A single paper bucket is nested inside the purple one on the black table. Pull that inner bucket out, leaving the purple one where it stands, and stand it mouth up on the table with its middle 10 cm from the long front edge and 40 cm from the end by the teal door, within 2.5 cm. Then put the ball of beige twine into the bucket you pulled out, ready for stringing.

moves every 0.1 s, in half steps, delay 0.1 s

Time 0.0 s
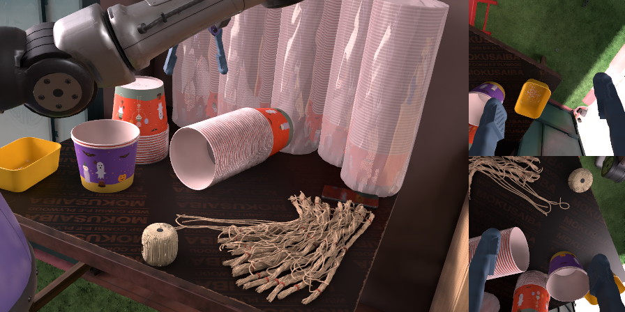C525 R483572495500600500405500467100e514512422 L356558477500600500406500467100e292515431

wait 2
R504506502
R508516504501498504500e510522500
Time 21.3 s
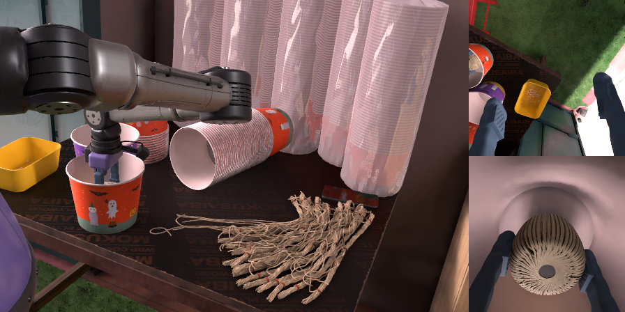C525 R434654499500600500481500402070e498572459 L356558477500600500406500467100e292515431

hold
hold
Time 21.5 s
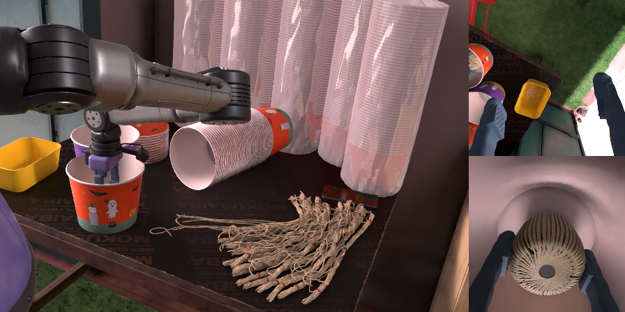C525 R434655499500600500481500402070e498572459 L356558477500600500406500467100e292515431

R500500500500500500517
hold
hold
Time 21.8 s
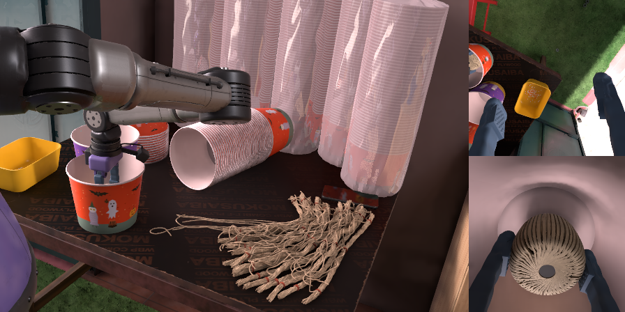C525 R434655499500600500481500402074e498572459 L356558477500600500406500467100e292515431

hold
R500496500
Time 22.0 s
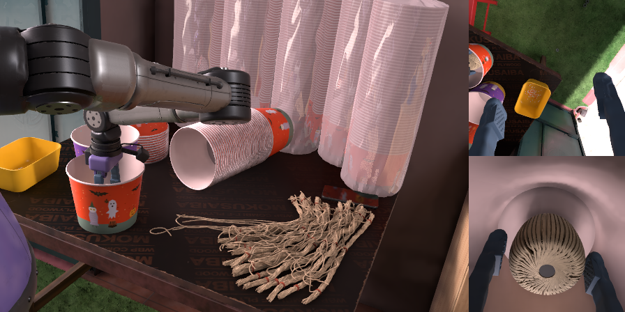C525 R434655499500600500481500402088e498572459 L356558477500600500406500467100e292515431

R500476500
R500450500
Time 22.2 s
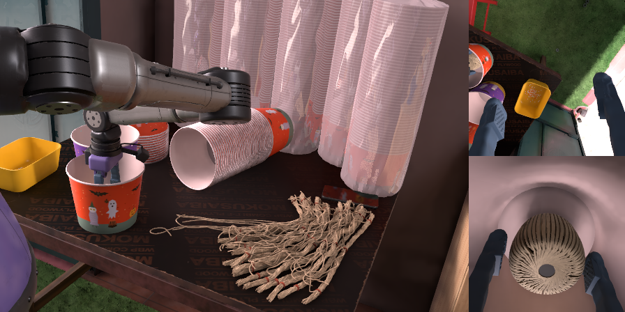C525 R434654499500600500481500402088e499571459 L356558477500600500406500467100e292515431

R500426500
R500412500
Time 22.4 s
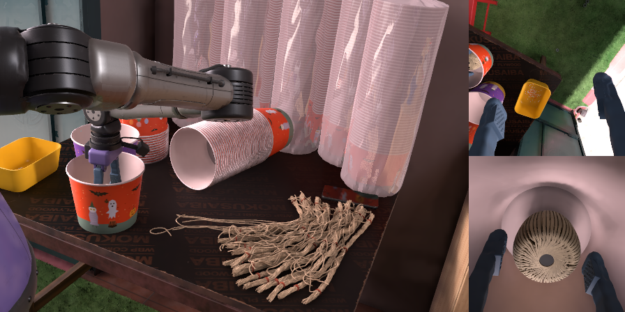C525 R434647499500600500481500402088e501569458 L356558477500600500406500467100e292515431

R500406500
R499404498500500500503
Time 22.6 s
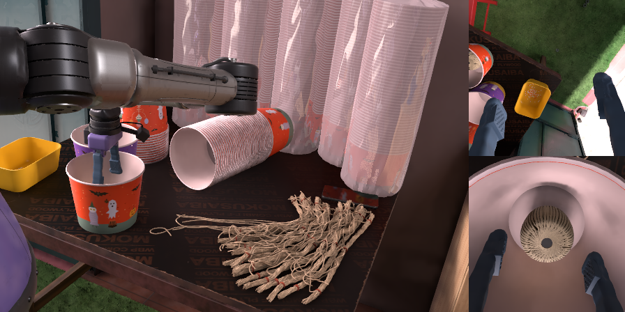C525 R434637499500600500481500402088e502565458 L356558477500600500406500467100e292515431

R497404492
R494406485499500498509
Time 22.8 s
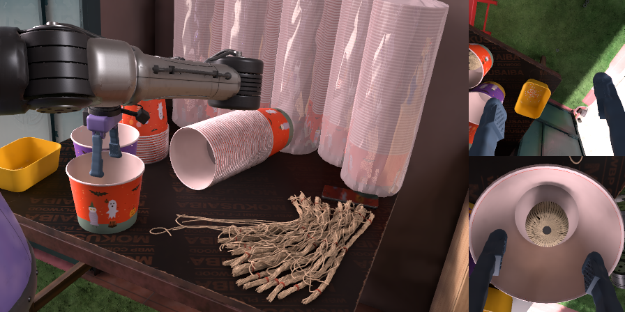C525 R434626499500600501481500402088e503562457 L356558477500600500406500467100e292515431

R489414471e504472502
R486424463499500498503
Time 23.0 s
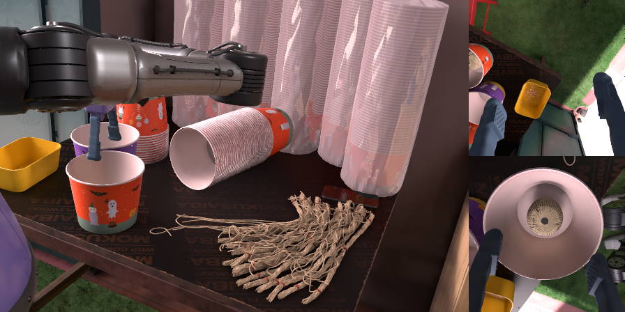C525 R433615496500600501481501402097e504559458 L356558477500600500406500467100e292515431

R488440467
R490460475498500501500
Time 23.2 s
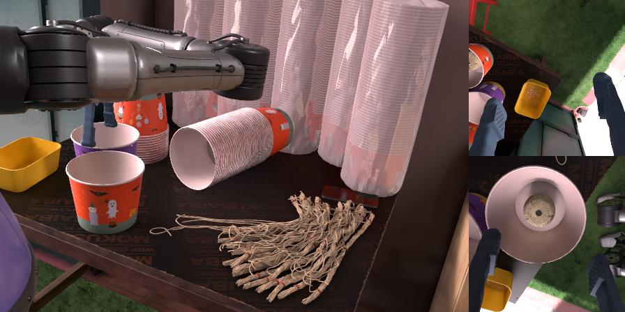C525 R432607492500600501482501402100e504557458 L356558477500600500406500467100e292515431

R495480486
hold
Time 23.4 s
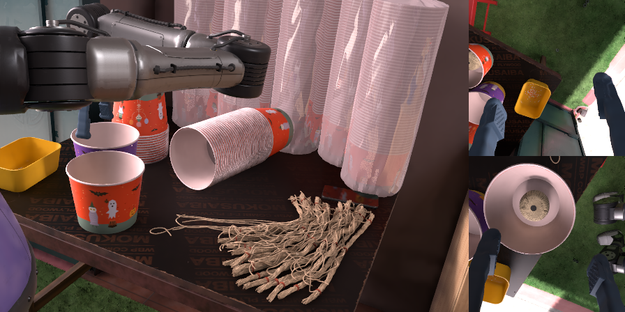C525 R431603490500600501481500402100e504557458 L356558477500600500406500467100e292515431

hold
hold
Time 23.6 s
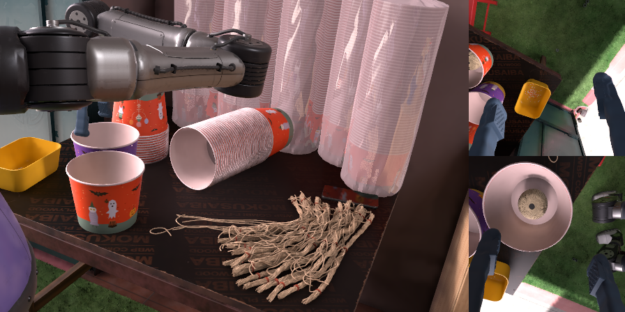C525 R431603490500600500481500402100e504557458 L356558477500600500406500467100e292515431

hold
hold
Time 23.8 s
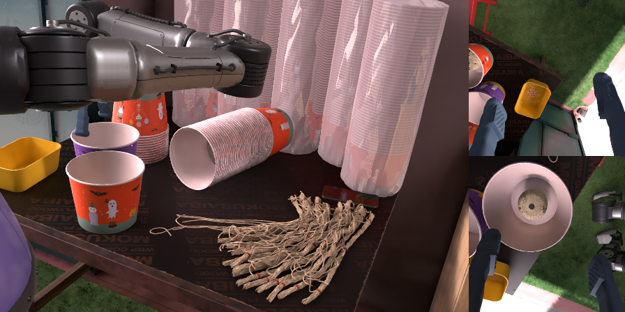C525 R431603490500600500481500402100e504557458 L356558477500600500406500467100e292515431

hold
hold
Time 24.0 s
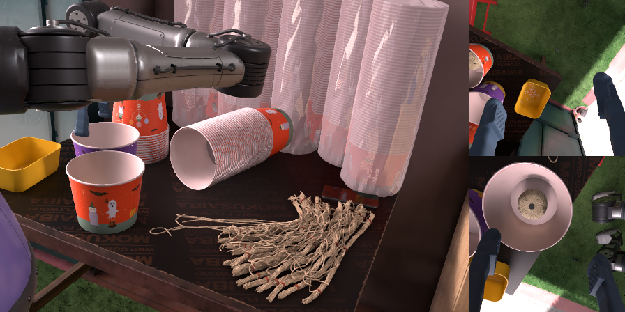C525 R431603490500600500481500402100e504557458 L356558477500600500406500467100e292515431

hold
hold
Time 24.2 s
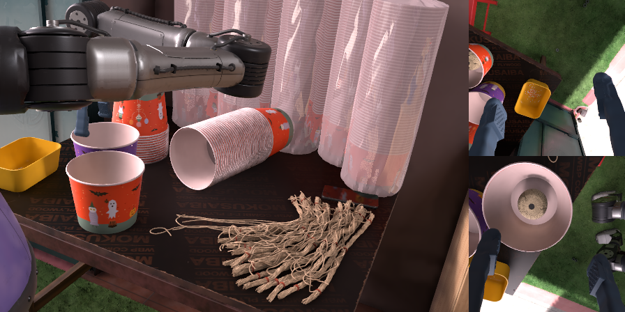C525 R431603490500600500481500402100e504557458 L356558477500600500406500467100e292515431

done
